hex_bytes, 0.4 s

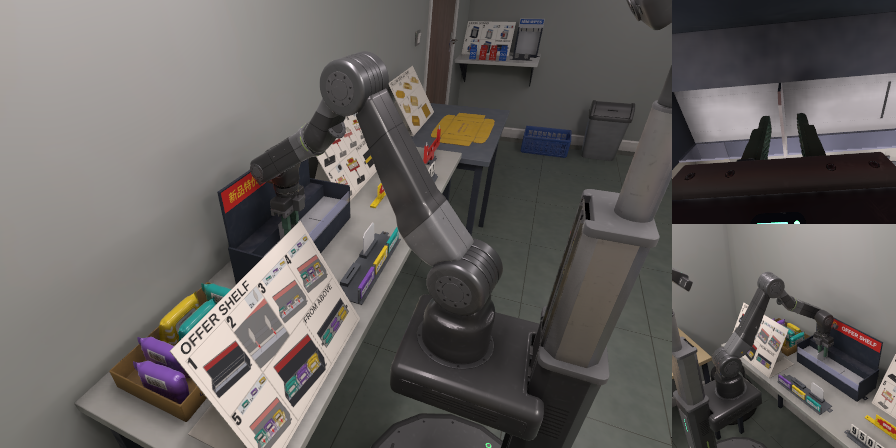R -156 661 1013, 0 100 0, 43 0 90, 30. Base. Camera 784, -2 54 84, 100 4 0

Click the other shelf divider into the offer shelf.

7878565A28017FB68FB9C800800800
